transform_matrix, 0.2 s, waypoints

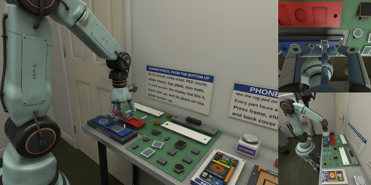R 259 160 58, 1 -1 -100, 5 -100 1, 15, tips 0 -17 132, 13 8 132, -12 7 132. Base. Camera 147 -530 422, 25 91 -33, 96 -27 0
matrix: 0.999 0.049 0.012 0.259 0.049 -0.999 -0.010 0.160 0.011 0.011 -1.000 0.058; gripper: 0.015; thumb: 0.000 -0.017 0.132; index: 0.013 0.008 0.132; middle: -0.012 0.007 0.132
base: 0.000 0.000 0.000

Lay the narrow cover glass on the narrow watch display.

matrix: 0.999 0.049 0.002 0.216 0.049 -0.999 -0.004 0.185 0.002 0.004 -1.000 0.048; gripper: 0.000; thumb: 0.000 -0.014 0.130; index: 0.009 0.005 0.129; middle: -0.009 0.006 0.130
